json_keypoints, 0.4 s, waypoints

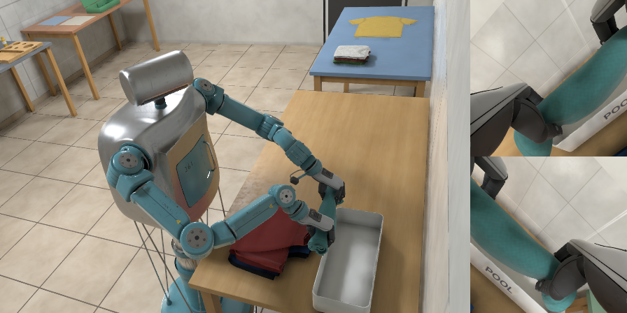R 599 -76 967, 8 1 -100, 99 6 8, 9, tips 16 26 124, 21 51 124, 4 49 126. L 589 109 966, 9 0 -100, -99 -7 -9, 10, tips 16 -25 125, 21 -51 126, 4 -49 126. Base. Camera 822 -948 1971, -40 71 -58, 91 40 -13
{"right": {"points": [589.5, -76.8, 1086.5, 584.8, -76.9, 965.7, 613.6, -75.0, 968.0], "thumb": [16.1, 26.3, 124.1], "index": [20.5, 51.2, 124.3], "middle": [3.7, 49.4, 126.2]}, "left": {"points": [578.3, 108.8, 1086.0, 573.6, 108.2, 965.1, 603.8, 110.2, 967.8], "thumb": [16.0, -24.7, 124.8], "index": [21.4, -50.7, 125.8], "middle": [4.2, -49.4, 126.3]}, "base": [0.0, 0.0, 0.000]}

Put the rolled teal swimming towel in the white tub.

{"right": {"points": [673.8, -107.0, 1071.4, 669.7, -107.0, 951.0, 689.7, -105.8, 952.0], "thumb": [18.9, 62.4, 109.9], "index": [19.3, 31.4, 114.3], "middle": [5.2, 35.3, 118.5]}, "left": {"points": [666.6, 77.9, 1071.3, 663.3, 77.8, 951.0, 683.3, 78.8, 952.1], "thumb": [19.4, -63.6, 109.5], "index": [18.3, -26.5, 113.8], "middle": [5.2, -35.3, 118.3]}, "base": [0.1, -0.3, 0.000]}
